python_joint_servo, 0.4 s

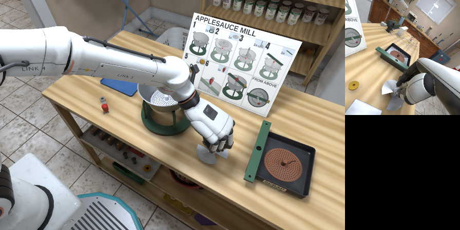R joints 20 23 105 -67 53 85, 594 -318 72, 1 -5 -100, 13 -99 5, 4, tips 22 53 176, 34 77 178, 8 79 178, -14 57 90, -30 56 81. Torso joints 462. Base. Camera 212 -464 729, 46 40 -79, 62 -79 -3
arm.servo_j([0.341, 0.396, 1.827, -1.174, 0.931, 1.484])
arm.gripper.move(0.004)
arm.move_thumb(0.022, 0.053, 0.176)
arm.move_index(0.034, 0.077, 0.178)
arm.move_middle(0.008, 0.079, 0.178)
arm.move_ring(-0.014, 0.057, 0.090)
arm.move_little(-0.030, 0.056, 0.081)
torso.move(0.462)
base.move(0.000, 0.000, 0.000)

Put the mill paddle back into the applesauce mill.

arm.servo_j([0.341, 0.343, 1.802, -1.135, 0.988, 1.385])
arm.gripper.move(0.000)
arm.move_thumb(0.023, 0.069, 0.171)
arm.move_index(0.032, 0.069, 0.175)
arm.move_middle(0.008, 0.070, 0.174)
arm.move_ring(-0.014, 0.058, 0.084)
arm.move_little(-0.029, 0.058, 0.076)
